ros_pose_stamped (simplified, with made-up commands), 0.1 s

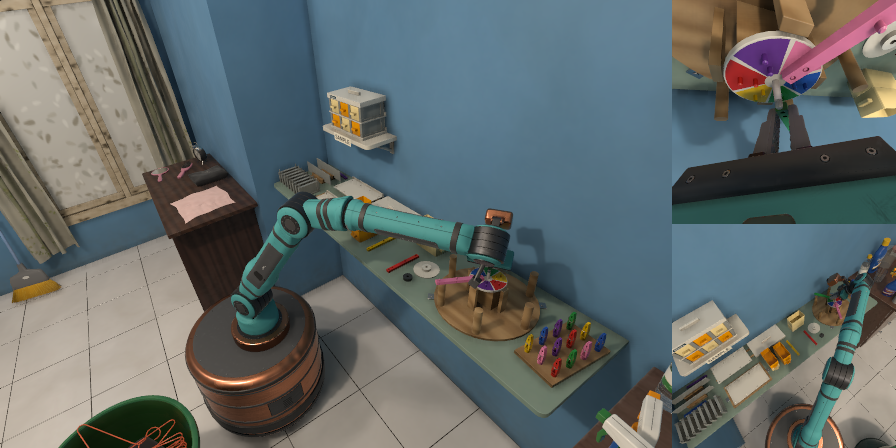R 959 -139 980, 20 61 -76, -95 31 0, 13. Base. Camera 754 -1035 1718, -22 81 -55, 98 19 -11
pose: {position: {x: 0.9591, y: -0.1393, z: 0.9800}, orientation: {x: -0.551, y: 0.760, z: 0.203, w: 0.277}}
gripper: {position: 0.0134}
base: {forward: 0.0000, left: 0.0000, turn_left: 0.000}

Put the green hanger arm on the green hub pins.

pose: {position: {x: 0.9587, y: -0.1390, z: 0.9748}, orientation: {x: -0.551, y: 0.760, z: 0.203, w: 0.277}}
gripper: {position: 0.0000}
